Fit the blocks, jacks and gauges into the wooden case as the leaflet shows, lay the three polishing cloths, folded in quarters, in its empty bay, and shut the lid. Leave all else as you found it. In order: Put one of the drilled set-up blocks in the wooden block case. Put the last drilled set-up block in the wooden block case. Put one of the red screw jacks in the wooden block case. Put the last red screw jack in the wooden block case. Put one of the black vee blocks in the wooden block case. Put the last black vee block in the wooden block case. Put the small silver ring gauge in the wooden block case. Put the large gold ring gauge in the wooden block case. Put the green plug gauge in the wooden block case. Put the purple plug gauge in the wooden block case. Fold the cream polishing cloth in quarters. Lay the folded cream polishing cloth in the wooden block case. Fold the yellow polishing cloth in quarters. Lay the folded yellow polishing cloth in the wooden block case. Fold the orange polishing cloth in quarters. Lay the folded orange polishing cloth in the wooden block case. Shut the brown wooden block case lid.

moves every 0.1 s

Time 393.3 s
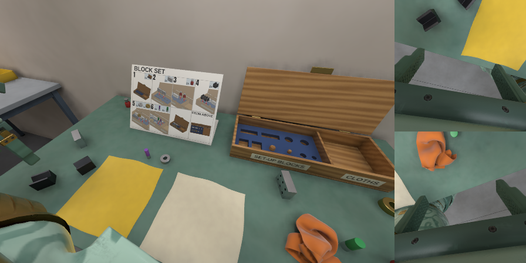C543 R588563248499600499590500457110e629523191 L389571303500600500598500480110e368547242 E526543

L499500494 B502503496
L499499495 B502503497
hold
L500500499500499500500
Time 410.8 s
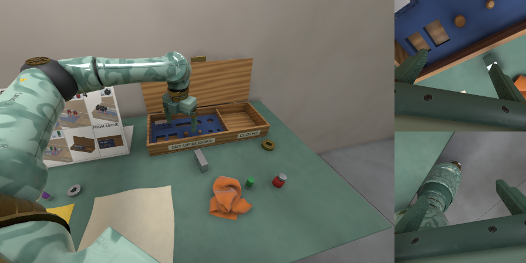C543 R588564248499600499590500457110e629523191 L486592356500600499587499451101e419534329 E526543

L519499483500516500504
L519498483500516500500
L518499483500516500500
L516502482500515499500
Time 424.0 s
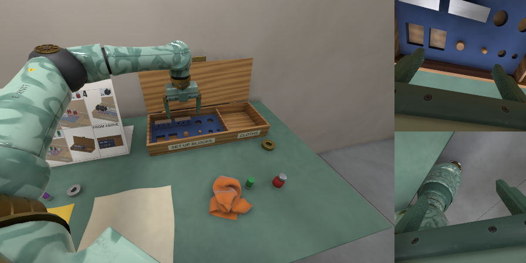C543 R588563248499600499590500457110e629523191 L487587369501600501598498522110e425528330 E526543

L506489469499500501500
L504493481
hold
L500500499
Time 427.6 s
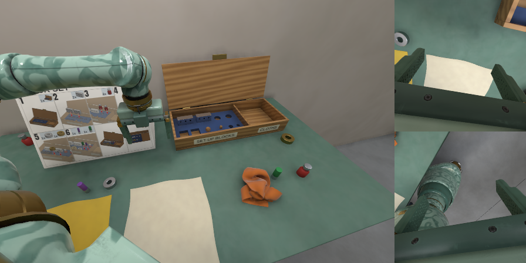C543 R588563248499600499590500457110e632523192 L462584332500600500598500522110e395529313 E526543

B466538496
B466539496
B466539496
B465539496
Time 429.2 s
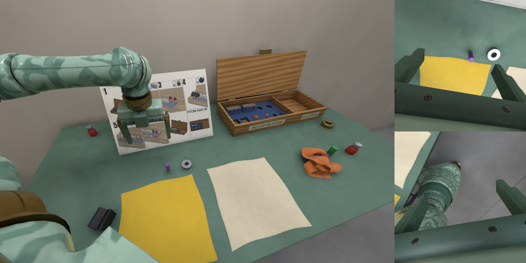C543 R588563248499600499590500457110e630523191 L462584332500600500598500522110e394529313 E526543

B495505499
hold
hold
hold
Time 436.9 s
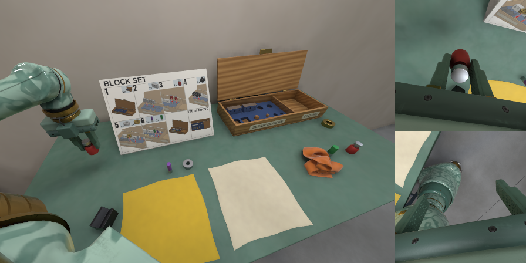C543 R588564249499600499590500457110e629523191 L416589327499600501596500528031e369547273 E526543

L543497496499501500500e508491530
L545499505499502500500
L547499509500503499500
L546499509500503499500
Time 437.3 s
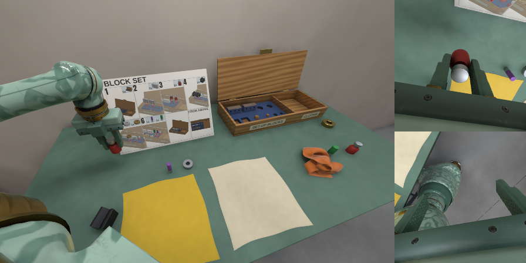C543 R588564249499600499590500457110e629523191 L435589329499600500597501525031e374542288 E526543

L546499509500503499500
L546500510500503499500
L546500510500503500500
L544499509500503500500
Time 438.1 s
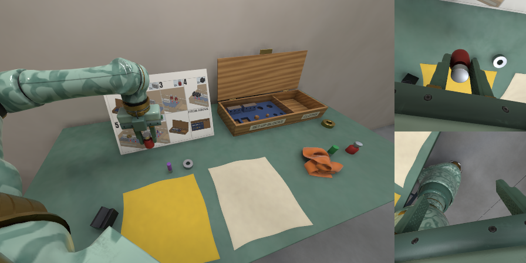C543 R588564249499600499590500457110e629523191 L459589334500600500598500519031e391536312 E526543

hold
hold
hold
B502498500
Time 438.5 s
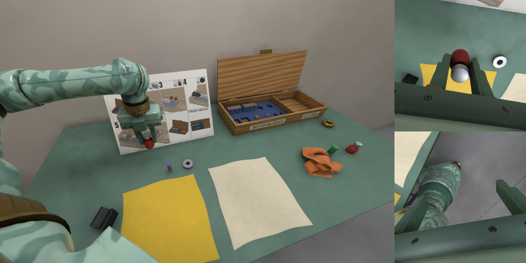C543 R588564249499600499590500457110e629523191 L459589334500600500598500519031e391536312 E526543

B504495501
B507492501
B509490501
B511488502
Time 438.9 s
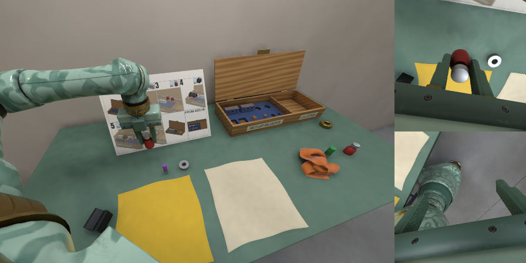C543 R588564249499600499590500457110e628523191 L459589334500600500598500519031e390536311 E526543

B513485502
B515483502
B517481502
B520478503
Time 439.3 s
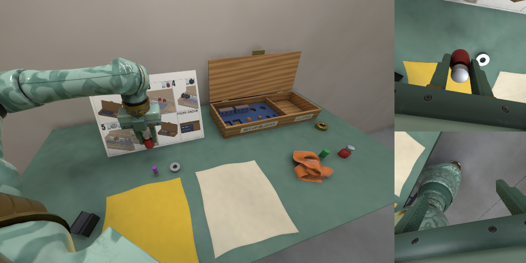C543 R588564249499600499590500457110e628523190 L459589334500600500598500519031e389536311 E526543

B522476503
B523474503
B524473504
B526471504
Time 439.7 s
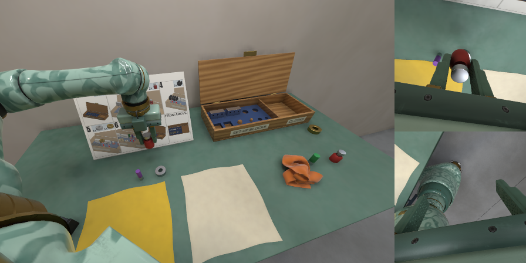C543 R588564249499600499590500457110e627523190 L459589334500600500598500519031e389536311 E526543

B527470504
B528468504
B530467504
L501498499 B530466504
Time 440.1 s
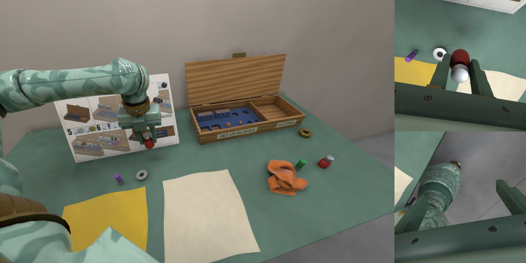C543 R588564249499600499590500457110e627523190 L459589334500600500598500519031e388536311 E526543

B531465504
B532464505
B532464505
B532464504
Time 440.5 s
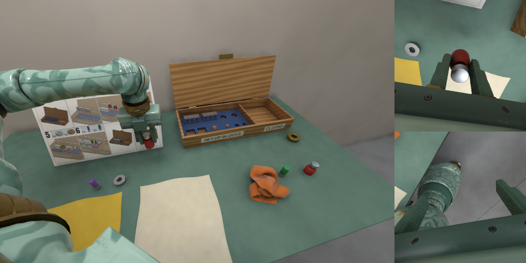C543 R588564249499600499590500457110e627523190 L459589334500600500598500519031e388536311 E526543

B533464504
B533464505
B532464505
B531464504
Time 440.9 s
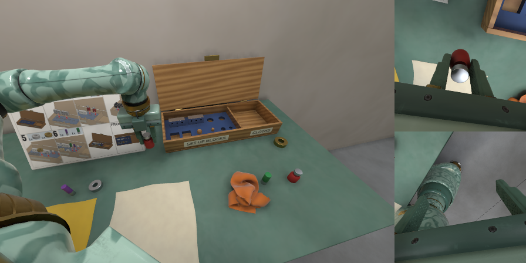C543 R588564249499600499590500457110e627523190 L459589334500600500598500519031e388536311 E526543

B531465504
B530467504
B529468504
B528468504
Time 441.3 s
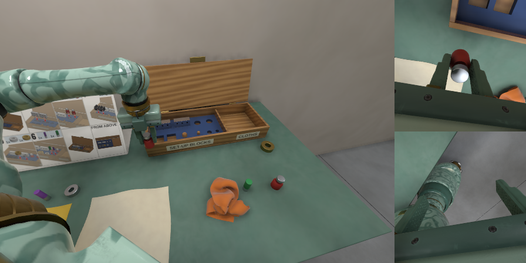C543 R588564249499600499590500457110e627523190 L459589334500600500598500519031e389536311 E526543

B527470504
B526471504
B524473504
B523475503
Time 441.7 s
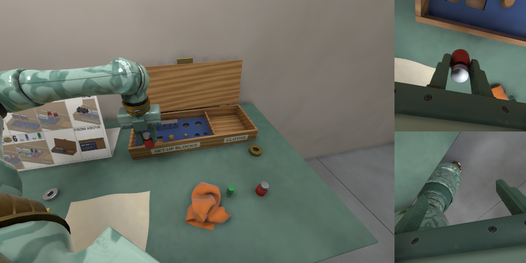C543 R588564249499600499590500457110e627523190 L459589334500600500598500519031e389536311 E526543

B521477503
B518479503
B517481502
B515483502
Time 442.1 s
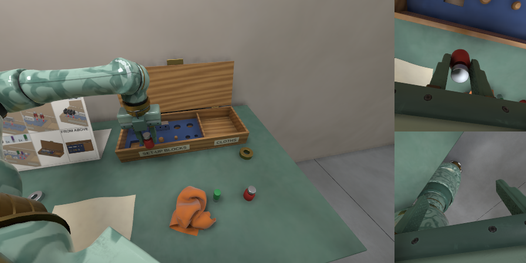C543 R588564249499600499590500457110e628523191 L459589334500600500598500519031e390536311 E526543

B513485502
B511488502
B508491501
B506493501
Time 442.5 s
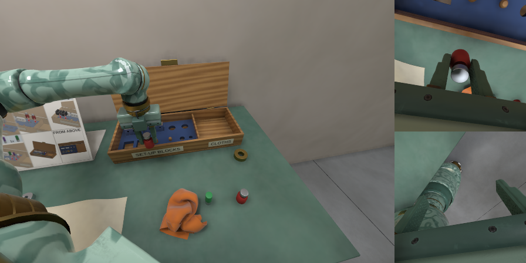C543 R588564249499600499590500457110e629523191 L459589334500600500598500519031e390536311 E526543

B504496500
hold
hold
hold
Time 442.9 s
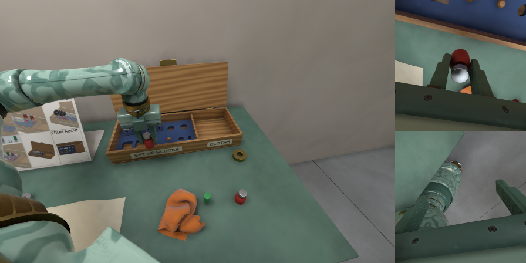C543 R588564249499600499590500457110e629523191 L459589334500600500598500519031e391536312 E526543

hold
hold
L509503519
L517507538500500499500
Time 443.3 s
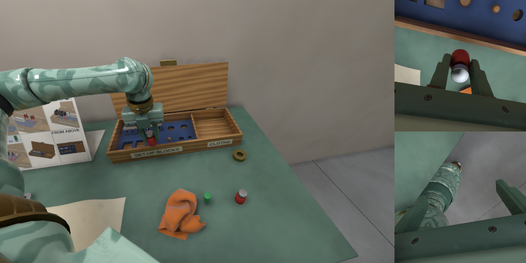C543 R588564249499600499590500457110e630523191 L462590340500600500598500519031e393536314 E526543

L521509547
L521509547501500499500
L520508546
L519507542
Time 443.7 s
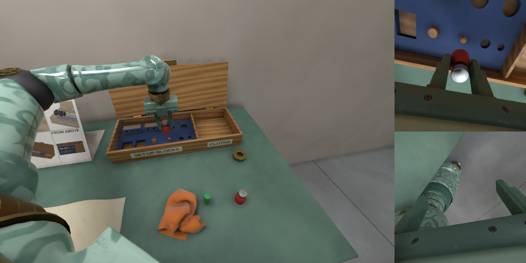C543 R588564249499600499590500457110e629523191 L470594360501600499598499520031e406537323 E526543

L513504527501500499500
hold
hold
L499498499
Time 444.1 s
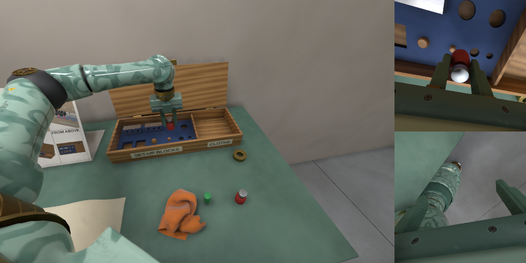C543 R588564249499600499590500457110e629523191 L473595365502600500598498520031e411538326 E526543

L499500502
L496505514
L493510526
L491513532
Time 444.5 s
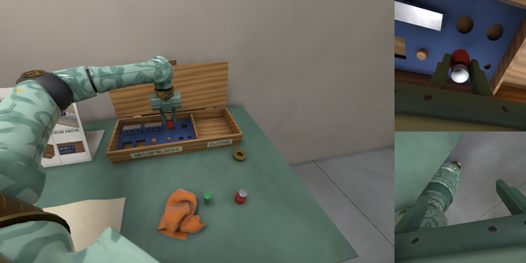C543 R588564249499600499590500457110e629523191 L471598371502600499598498520031e413540327 E526543

L492513531
L495513521
L497513511
L498512506
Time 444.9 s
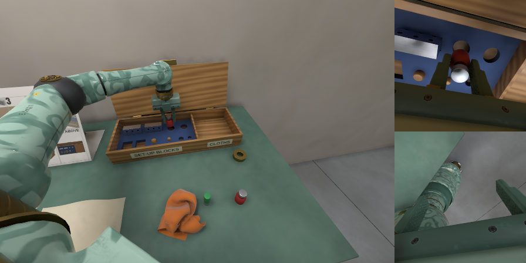C543 R588564249499600499590500457110e629523191 L468604380502600500598499520031e418543329 E526543

L499512504
L499507503
hold
hold
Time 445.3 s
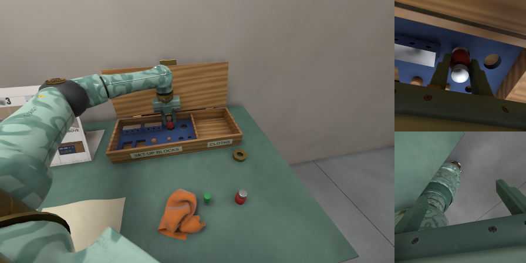C543 R588564249499600499590500457110e629523191 L468608382502600500598498520031e419545329 E526543

hold
L500499499
hold
L500501499
L500504500
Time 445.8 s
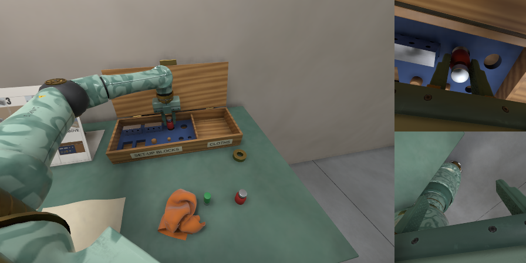C543 R588564249499600499590500457110e629523191 L468608382502600500598498520031e419545329 E526543

L500505500
L500504500
hold
L500500499
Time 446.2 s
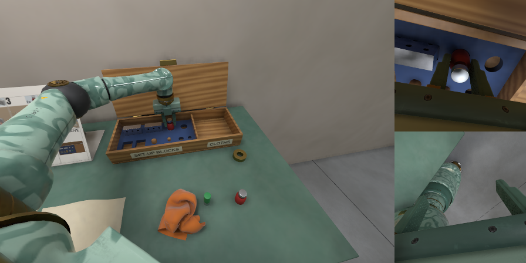C543 R588564249499600499590500457110e629523191 L468610382502600500598498520031e419546329 E526543

hold
hold
L500500500
L500502500
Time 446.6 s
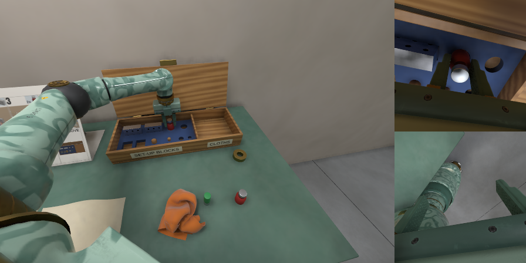C543 R588564249499600499590500457110e629523191 L468611382502600500598498520031e419547329 E526543

L501503500
L500503499
hold
hold
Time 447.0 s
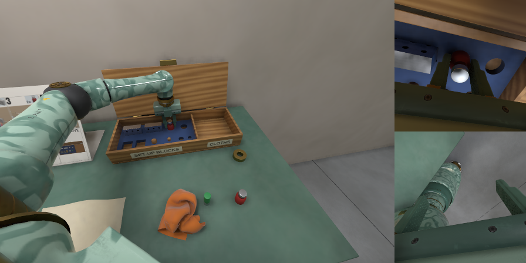C543 R588564249499600499590500457110e629523191 L468612382502600500598498520031e420547329 E526543

L500498500
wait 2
L500501500
L500503500
L499503500
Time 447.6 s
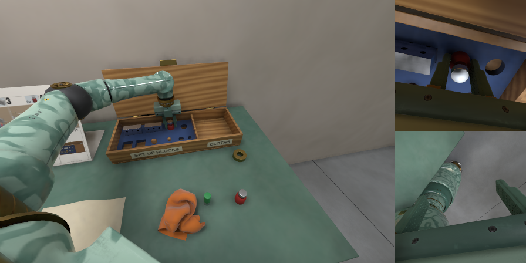C543 R588564249499600499590500457110e629523191 L469613382502600500598498520031e420548329 E526543

L499503500
hold
hold
hold
L500501500500501500510
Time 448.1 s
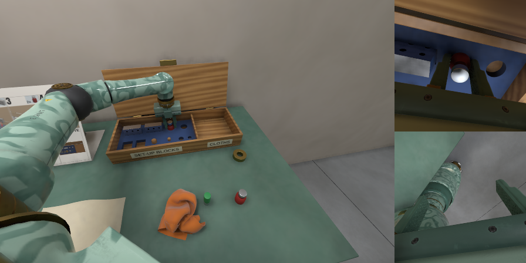C543 R588564249499600499590500457110e629523191 L468614382502600500598498520031e420548329 E526543

L500501500500501500508
hold
hold
L500499499
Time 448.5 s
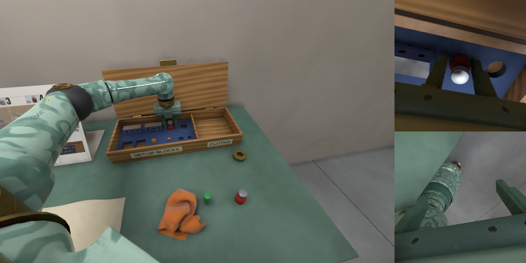C543 R588564249499600499590500457110e629523191 L468615382502600500598498519039e420548329 E526543

hold
hold
hold
L500493500
L500486500
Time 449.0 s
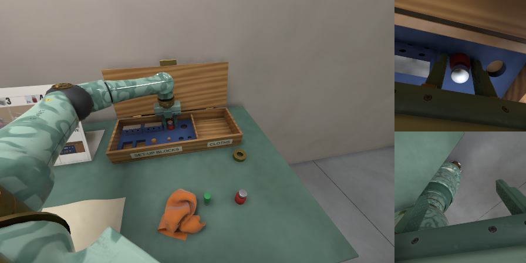C543 R588564249499600499590500457110e629523191 L468614382502600500598498519039e420548329 E526543

L500483499
L499483499
L499484500
L501483499500500500503
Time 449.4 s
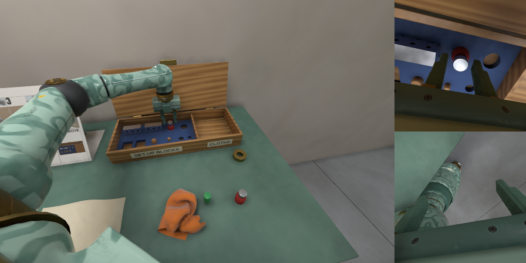C543 R588564249499600499590500457110e629523191 L468606382502600500598498519039e419545329 E526543

L504482493
L507480487500500500503
L508480484
L510481482
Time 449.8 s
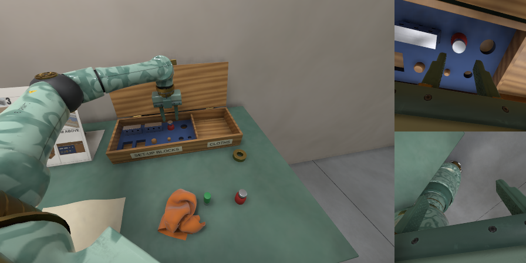C543 R588564249499600499590500457110e629523191 L471598378502600501598498519045e417541328 E526543

L518488476500505500500
L526495469500510500504e503493501
L530499465500512501500
L531499465499512501500
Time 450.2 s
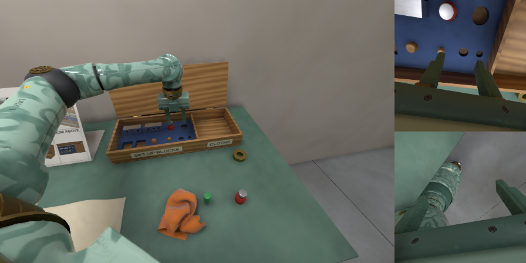C543 R588564249499600499590500457110e629523191 L481595365501600501600499507049e418538329 E526543

L530499465499512500500
L530499465500512500503
L530499465500513500500
L531499465499513500500
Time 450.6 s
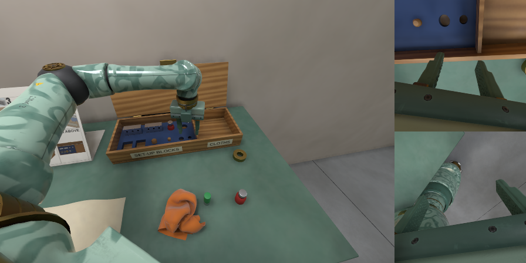C543 R588564249499600499590500457110e629523191 L494595350500600501599500489052e424537331 E526543

L531499465499512500500
L530499465500512500504
L530499465500512500500
L530499465499512500500
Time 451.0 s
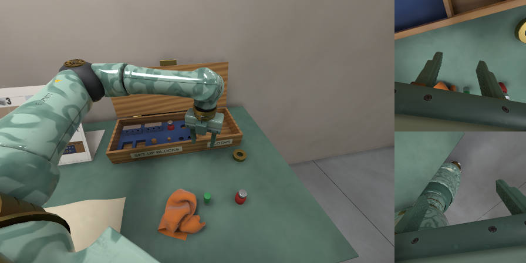C543 R588564249499600499590500457110e629523191 L507595335500600501596500471056e435536333 E526543

L530499465499512500500
L530499465500512500504
L530499465500512500500
L529500465500512500500
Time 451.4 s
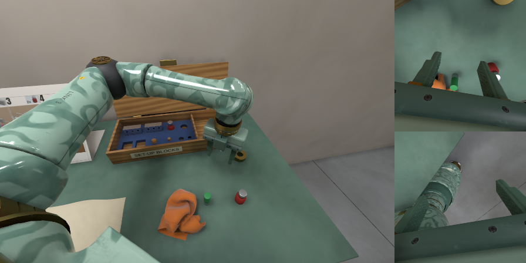C543 R588564249499600499590500457110e629523191 L519595322499600501590501456060e450535333 E526543

L527506465500511499500
L525514465499510499500e533513495
L525518464499509500500e535517493
L523517467500508500500
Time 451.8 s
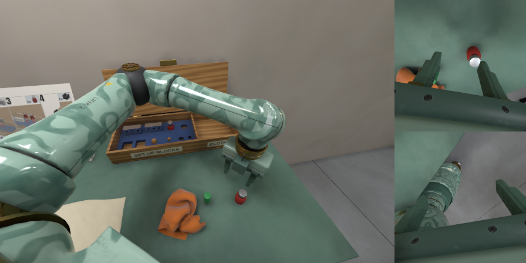C543 R588564249499600499590500457110e629523191 L532600304499600500580501440060e466538331 E526543

L514510480500505499500
L504503493500502499500
hold
hold
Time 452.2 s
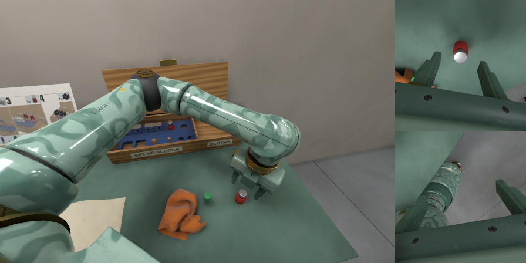C543 R588564249499600499590500457110e629523191 L535603299499600500577501437060e471540329 E526543

hold
hold
L500507499500500500496
L500515498500500500492
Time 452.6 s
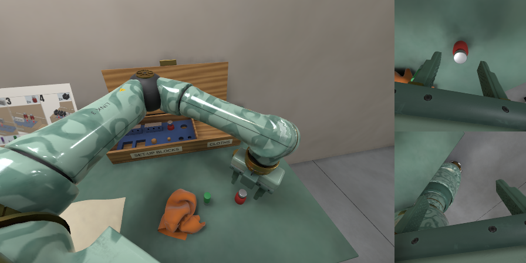C543 R588564249499600499590500457110e629523191 L535604299500600500577501437056e471541329 E526543

L500518498500500499500
L499517498
L499516499
L499514500500501500496
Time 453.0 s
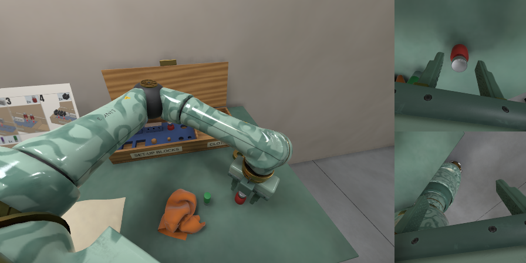C543 R588564249499600499590500457110e629523191 L535611299500600500578500437052e471547329 E526543

L500514500
L500513499
L500508499
hold
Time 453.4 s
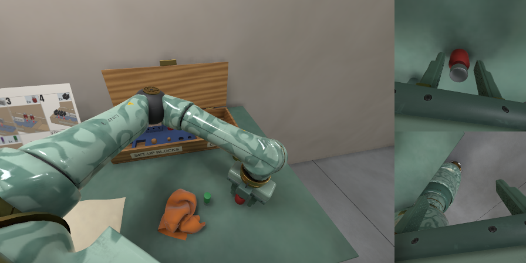C543 R588564249499600499590500457110e629523191 L535617299500600500577500436048e471550328 E526543

hold
L499499500500500500460
L499499500500500500460
L500499500500500500467
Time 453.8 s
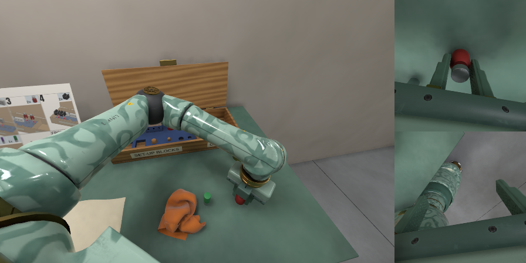C543 R588564249499600499590500457110e629523191 L535617299500600500577500436031e471550329 E526543

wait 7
L499499500
hold
hold
hold
L499490500
L499480500
